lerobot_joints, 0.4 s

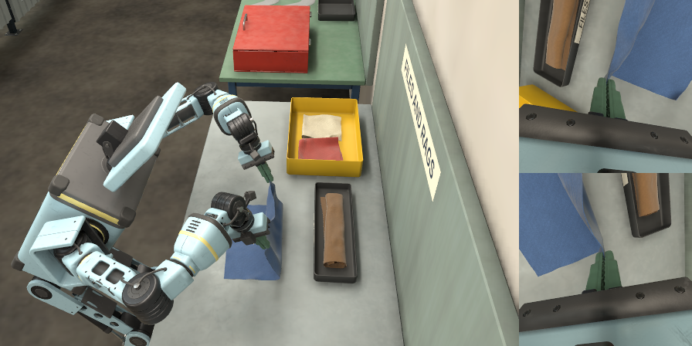R joints 140 39 -86 100 87 -81 -28, 599 -149 143, 43 18 -89, 90 -4 43, 2. L joints 140 39 -86 102 86 -82 -20, 588 146 140, 44 -15 -89, -90 -13 -42, 2. Torso joints 303. Base. Camera 706 -1137 1276, -9 75 -65, 100 9 -3
{"right_j1.pos": 139.9, "right_j2.pos": 38.9, "right_j3.pos": -85.9, "right_j4.pos": 99.6, "right_j5.pos": 87.4, "right_j6.pos": -80.5, "right_j7.pos": -27.8, "right_grip.pos": 2, "left_j1.pos": 140.2, "left_j2.pos": 38.8, "left_j3.pos": -86.0, "left_j4.pos": 102.3, "left_j5.pos": 86.0, "left_j6.pos": -82.0, "left_j7.pos": -19.7, "left_grip.pos": 2, "t1.pos": 303.2, "forward.pos": 0.0, "left.pos": 0.0, "turn_left.pos": 0.0}

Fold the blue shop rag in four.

{"right_j1.pos": 137.6, "right_j2.pos": 45.8, "right_j3.pos": -86.0, "right_j4.pos": 115.6, "right_j5.pos": 80.5, "right_j6.pos": -77.6, "right_j7.pos": -17.6, "right_grip.pos": 0, "left_j1.pos": 138.1, "left_j2.pos": 44.3, "left_j3.pos": -86.3, "left_j4.pos": 117.8, "left_j5.pos": 79.3, "left_j6.pos": -80.0, "left_j7.pos": -8.2, "left_grip.pos": 1, "t1.pos": 303.1, "forward.pos": 0.0, "left.pos": 0.0, "turn_left.pos": 0.0}
